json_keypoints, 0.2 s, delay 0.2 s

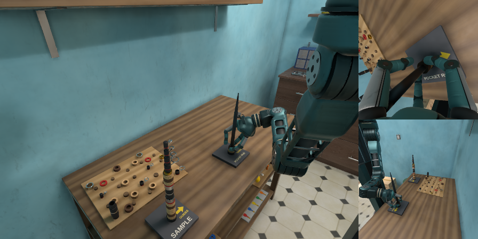R 379 -285 61, 43 31 -85, -84 -21 -51, 28, tips 0 -20 151, 20 11 151, -21 12 152. Base. Camera 110 446 625, 53 -69 -49, -80 -60 -3
{"arm": {"points": [326.8, -322.0, 162.8, 399.1, -279.5, 73.6, 358.8, -289.5, 49.2], "thumb": [0.0, -20.1, 150.7], "index": [19.8, 11.4, 150.9], "middle": [-20.9, 12.1, 151.5]}, "base": [0.0, 0.0, 0.000]}

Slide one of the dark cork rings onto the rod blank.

{"arm": {"points": [326.8, -322.1, 163.8, 401.9, -278.9, 76.3, 356.0, -290.3, 48.4], "thumb": [0.0, -28.1, 151.7], "index": [23.8, 13.4, 151.9], "middle": [-24.0, 14.1, 151.5]}, "base": [-0.2, 0.0, 0.000]}
